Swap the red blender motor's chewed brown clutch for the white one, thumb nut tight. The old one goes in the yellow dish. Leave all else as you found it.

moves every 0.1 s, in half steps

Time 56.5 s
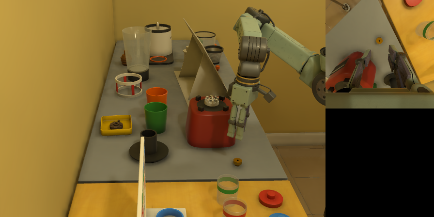C527 R553644503494600499447496416046e573589591

R504574493502492490500
R500544498
R500520500
R502506500498500501500
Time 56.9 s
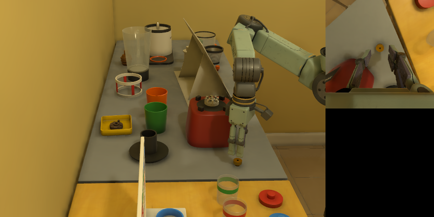C527 R554658502501600501451501413046e570594590

hold
hold
hold
R498526501500500500496
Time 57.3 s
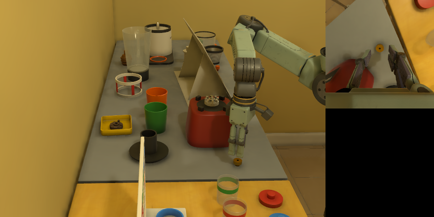C527 R554658502500600500451500413046e570595591

R498550501
R500552500
R500534498
R500522500
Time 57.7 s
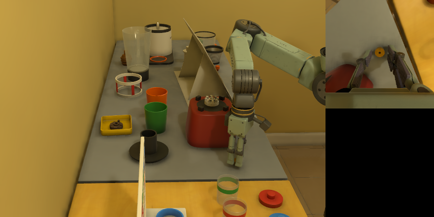C527 R553668502500600500451500413042e568599591

R500512500
R500506500
hold
hold
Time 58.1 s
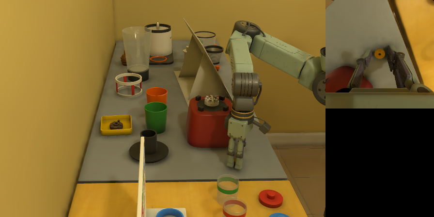C527 R553669502500600500451500413042e568599591

R500500500500500500472
hold
hold
hold
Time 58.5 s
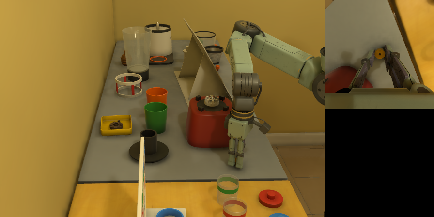C527 R553669502500600500451500413025e568599591

hold
hold
hold
hold
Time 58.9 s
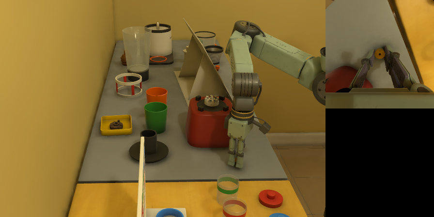C527 R553669502500600500451500413025e568599591

hold
hold
R500474500
R500444500500498502500
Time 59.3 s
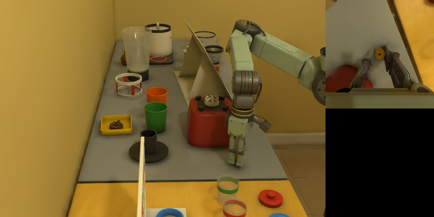C527 R553666502500600500451499413025e568599591

R500410502498492508500
R497392505496482516500
R493382513495472528500
R488378524497464538500
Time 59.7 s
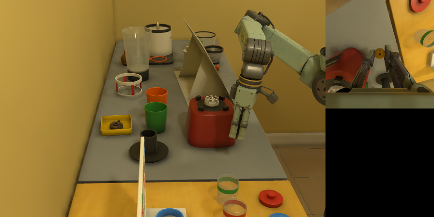C527 R552643503485599495466490407025e576591594

R483384543504458532500
R474392564511454521500
R466422588517452504500
R462454606523454489500e551500529
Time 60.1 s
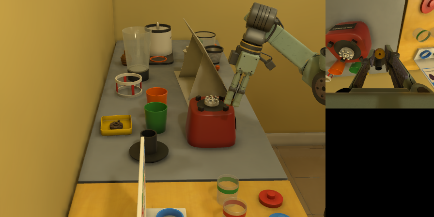C527 R547623518475597495500495400025e586592602

R457480617519456474500e560478523
R458498619513460462500e546482515
R461516610508470467500e536490513
R467530591503480480500e528504513
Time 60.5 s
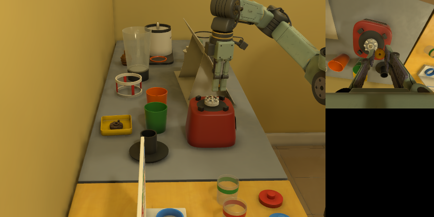C527 R538624541498600500525500403025e596590606

R480534557502490492500
R492534525
R499524506
hold
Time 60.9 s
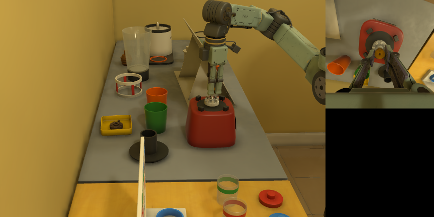C527 R537629546500600500528500404025e598593608

hold
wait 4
R498502500
R498506500
R500508500
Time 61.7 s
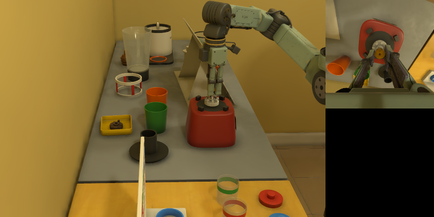C527 R536630546500600500527500404025e598593608

R500508500
R500508500
R500508500
R500508500
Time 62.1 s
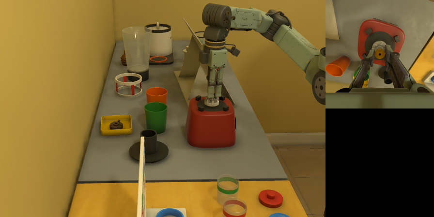C527 R536632546500600500527500404025e598594608

R500508500
R500508500
hold
hold
R500504500500548500500
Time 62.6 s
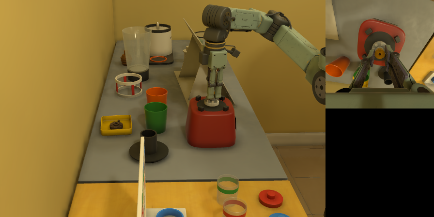C527 R536633546500600500527500404025e598595608

R500504500500596500500e522456493
R500504500500620500500
R498504500500620500500
R498504500500620500500e512476495
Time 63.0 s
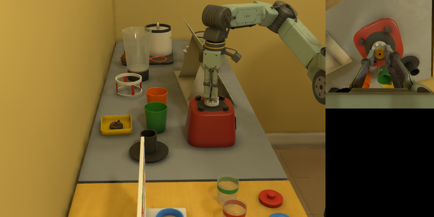C527 R537633547500600500463500407025e603585606

R498504500500622500500e502494499
R498502500500622500500e500500500
R498502500500624500500e500504502
R498502500500622500500e501502502
